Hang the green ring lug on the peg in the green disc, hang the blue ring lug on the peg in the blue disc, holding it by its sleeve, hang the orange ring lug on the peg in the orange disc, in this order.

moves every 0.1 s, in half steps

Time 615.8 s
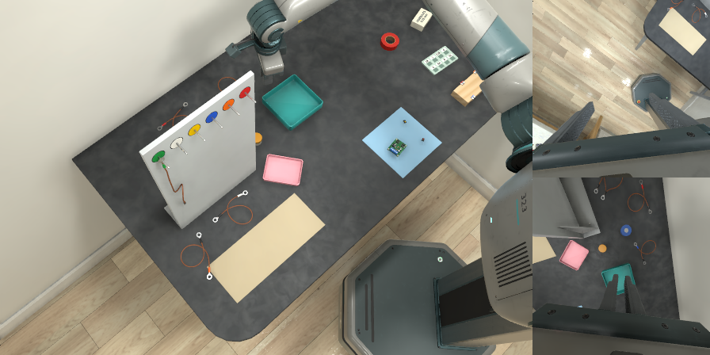C567 R502768433501599514469487594015e579682453 L560701212500600500507500600128e620649153

R423622558496440488500e423568453
R427624559495440490500e427578451
R431626559495440490500
R436628559495440492500
R443626555495440492500
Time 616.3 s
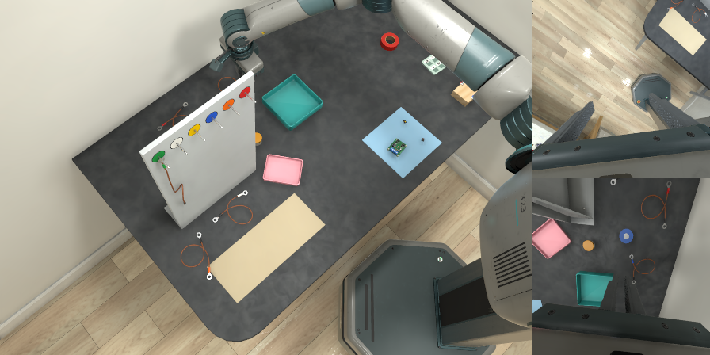C567 R488791445505599510434495575015e565697444 L560701212500600500507500600128e620649153

R455622547497438493500
R467608536498442496500
R476590525499448497500
R484570514498462499500
R491550504
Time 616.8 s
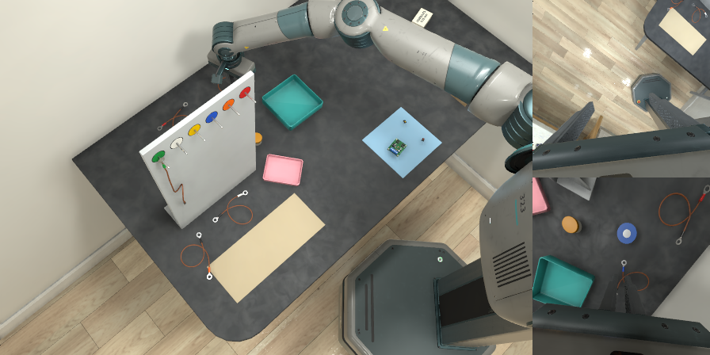C567 R481811452505599510412500547015e556714434 L560701212500600500507500600128e620649153

R497530501
R500514500502496501500
hold
hold
hold
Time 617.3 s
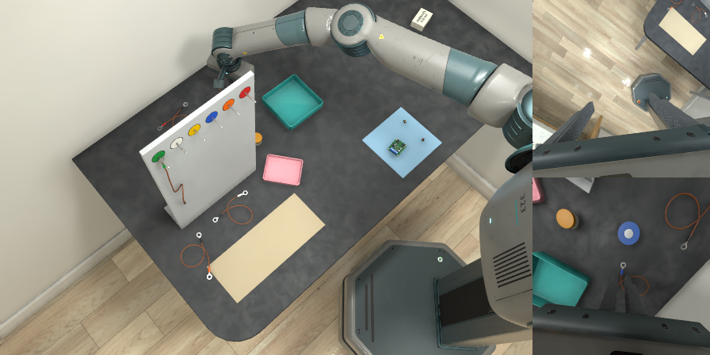C567 R480816453505599510410500543015e555717432 L560701212500600500507500600128e620649153

hold
hold
R501498498
R502498497
hold
R502498497
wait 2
R502512497500502500500
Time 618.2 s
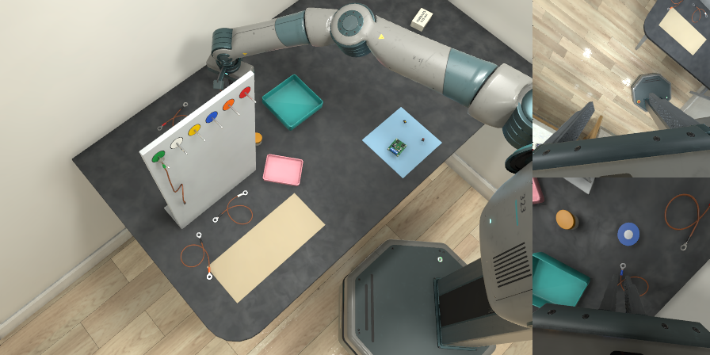C567 R480816452505599510410500543015e555717432 L560701212500600500506500600128e620649153

R502524497500504500500
R503534495
R502536497
R504530498
R503522499
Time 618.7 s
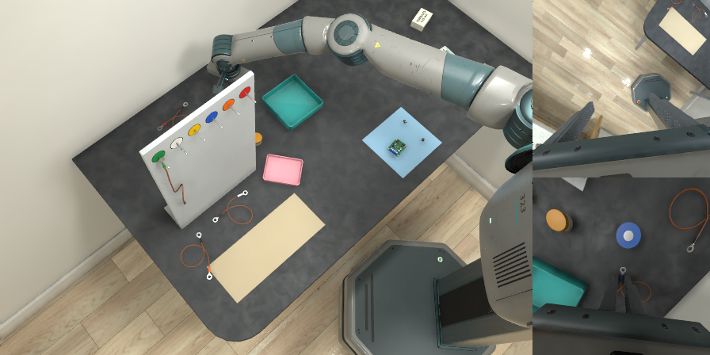C567 R480822452505599510411500545015e554721429 L560701212500600500506500600128e620649153

R503512499
R503506499
hold
R503500499500500500485
hold
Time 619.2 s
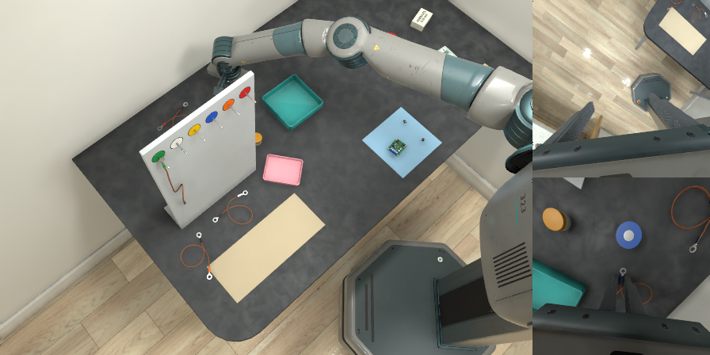C567 R480823452505599510411500545005e553723428 L560701212500600500507500600128e620649153

hold
hold
hold
hold
R503482499
